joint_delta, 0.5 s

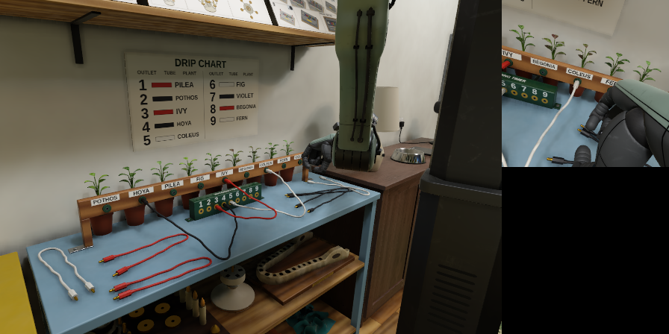R joints 76 21 81 42 -90 -42, 363 -467 925, 17 31 -93, 92 -39 3, 13, tips 22 34 129, 23 79 130, 8 52 90, -13 48 80. Torso joints 744. Base. Camera -109 573 1263, 56 -78 -28, -81 -59 1

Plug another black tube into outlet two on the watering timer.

R567434479527596489499t500500500i500500500m500500499r500500500 B500500500
